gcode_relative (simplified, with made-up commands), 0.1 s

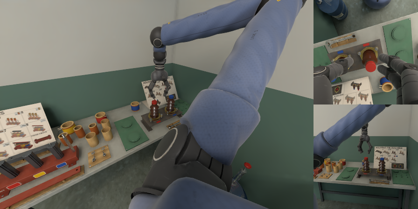R 325 -721 302, 1 0 -100, 82 57 0, 60, tips 0 -42 177, 15 41 178, -15 41 178. Base. Head -68 32. Camera 85 -91 642, 32 -78 -53, -93 -38 0

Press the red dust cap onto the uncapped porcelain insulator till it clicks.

G91 G1 X-8.3 Y5.3 Z1.6
